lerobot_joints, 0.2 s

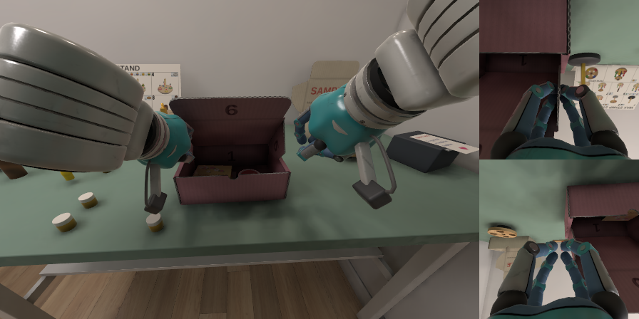R joints 64 45 -75 138 25 -101 55, 414 -140 988, 73 1 -69, 49 69 53, 12, tips 0 -12 123, 12 0 123, 0 12 123, -12 0 123. L joints 71 36 -89 125 11 -97 63, 462 98 967, 85 -1 -52, -37 70 -61, 1, tips 0 6 122, 7 0 122, 0 -8 122, -6 0 123. Torso joints 487. Base. Head -3 30. Camera 166 -5 1105, 86 -5 -50, -5 -100 0
{"right_j1.pos": 64.3, "right_j2.pos": 45.0, "right_j3.pos": -74.5, "right_j4.pos": 138.3, "right_j5.pos": 25.3, "right_j6.pos": -101.0, "right_j7.pos": 54.9, "right_grip.pos": 9, "right_thumb_x.pos": 0.0, "right_thumb_y.pos": -12.4, "right_thumb_z.pos": 122.9, "right_index_x.pos": 12.2, "right_index_y.pos": 0.0, "right_index_z.pos": 123.2, "right_middle_x.pos": 0.0, "right_middle_y.pos": 12.5, "right_middle_z.pos": 123.2, "right_ring_x.pos": -12.2, "right_ring_y.pos": 0.0, "right_ring_z.pos": 123.1, "left_j1.pos": 71.3, "left_j2.pos": 36.1, "left_j3.pos": -88.9, "left_j4.pos": 125.3, "left_j5.pos": 11.4, "left_j6.pos": -97.2, "left_j7.pos": 62.9, "left_grip.pos": 1, "left_thumb_x.pos": 0.0, "left_thumb_y.pos": 6.2, "left_thumb_z.pos": 122.2, "left_index_x.pos": 7.4, "left_index_y.pos": 0.0, "left_index_z.pos": 122.4, "left_middle_x.pos": 0.0, "left_middle_y.pos": -8.1, "left_middle_z.pos": 122.4, "left_ring_x.pos": -6.5, "left_ring_y.pos": 0.0, "left_ring_z.pos": 122.8, "t1.pos": 486.8, "forward.pos": 0.0, "left.pos": 0.0, "turn_left.pos": 0.0, "pan.pos": -3.1, "tilt.pos": 30.0}

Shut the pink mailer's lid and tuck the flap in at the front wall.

{"right_j1.pos": 64.2, "right_j2.pos": 51.7, "right_j3.pos": -68.0, "right_j4.pos": 137.5, "right_j5.pos": 39.9, "right_j6.pos": -94.5, "right_j7.pos": 49.6, "right_grip.pos": 3, "right_thumb_x.pos": 0.0, "right_thumb_y.pos": -8.4, "right_thumb_z.pos": 122.9, "right_index_x.pos": 7.2, "right_index_y.pos": 0.0, "right_index_z.pos": 123.2, "right_middle_x.pos": 0.0, "right_middle_y.pos": 7.5, "right_middle_z.pos": 123.2, "right_ring_x.pos": -7.1, "right_ring_y.pos": 0.0, "right_ring_z.pos": 123.1, "left_j1.pos": 71.3, "left_j2.pos": 36.1, "left_j3.pos": -88.9, "left_j4.pos": 125.1, "left_j5.pos": 11.7, "left_j6.pos": -97.2, "left_j7.pos": 62.9, "left_grip.pos": 0, "left_thumb_x.pos": 0.0, "left_thumb_y.pos": -21.8, "left_thumb_z.pos": 98.2, "left_index_x.pos": -30.6, "left_index_y.pos": 1.0, "left_index_z.pos": 83.4, "left_middle_x.pos": 0.0, "left_middle_y.pos": 29.9, "left_middle_z.pos": 83.4, "left_ring_x.pos": 32.5, "left_ring_y.pos": 1.0, "left_ring_z.pos": 76.8, "t1.pos": 486.7, "forward.pos": 0.0, "left.pos": 0.0, "turn_left.pos": 0.0, "pan.pos": -3.0, "tilt.pos": 30.0}
